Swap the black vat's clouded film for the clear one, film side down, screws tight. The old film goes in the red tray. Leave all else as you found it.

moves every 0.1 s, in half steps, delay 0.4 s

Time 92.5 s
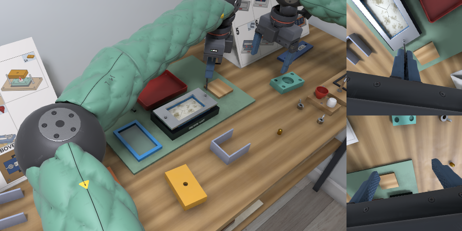C545 R577636448500600500563500422100e693600401 L531636429500600500523500597004e467586319

L499498496500608500500
L500498498500606500500
L502496498500606500500e512516509
L501496496500576500500
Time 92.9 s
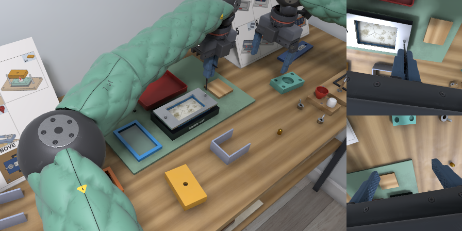C545 R577636448500600500563500422100e693600401 L531636429500600500587500550004e466590320

L499496496500536500500
hold
hold
L502498498
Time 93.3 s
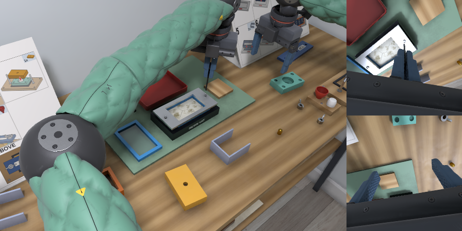C545 R577636448500600500563500422100e693600401 L531636429500600500597500475004e466592320

L502506498
L501514496
L501514496
L500510498
L500506498
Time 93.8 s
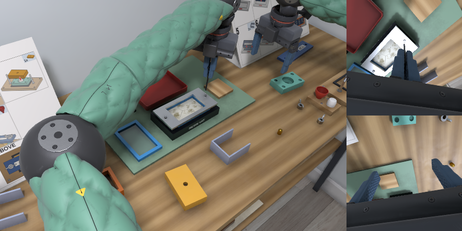C545 R577636448500600500563500422100e693600401 L531636429500600500594500467004e466593320

L501504496
L501502496
L500504498
L500504498
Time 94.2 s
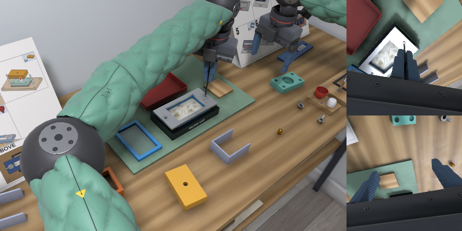C545 R577636448500600500563500422100e693600401 L531640429500600500594500467004e466594321

hold
hold
L500502498
L499500496
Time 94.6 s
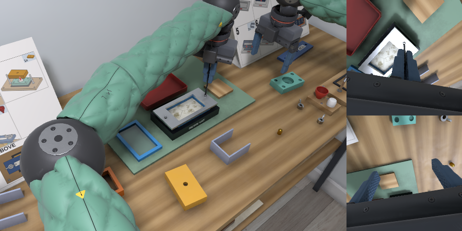C545 R577636447500600500563500422100e693600401 L532640429500600500594500467004e465595321

hold
L501500496500498500500
L501500496500480500500
L499500496500462500500
L500500498500454500500
